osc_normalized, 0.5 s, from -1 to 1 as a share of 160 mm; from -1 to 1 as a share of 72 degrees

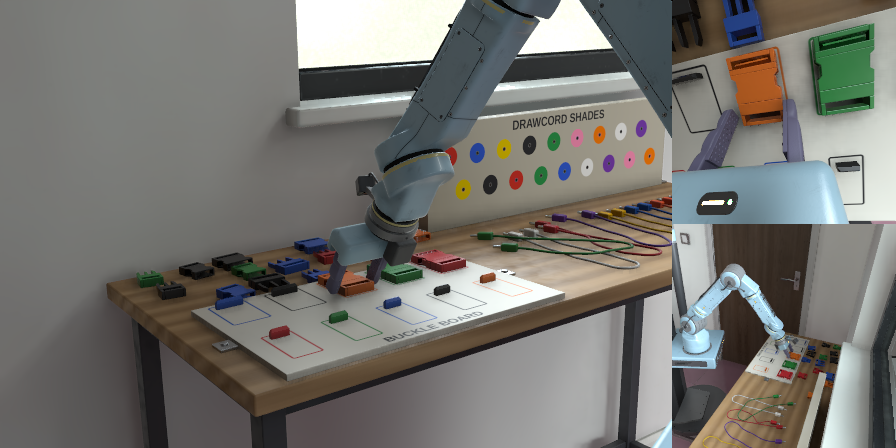R 599 -131 827, 47 -17 -86, -34 -94 0, 55. Base. Camera -1 738 1160, 58 -78 -24, -80 -60 -3

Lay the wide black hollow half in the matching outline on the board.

[0.455, -0.045, 0.179, -0.007, -0.014, 0.020, -0.52, 0.000, 0.000, 0.000]
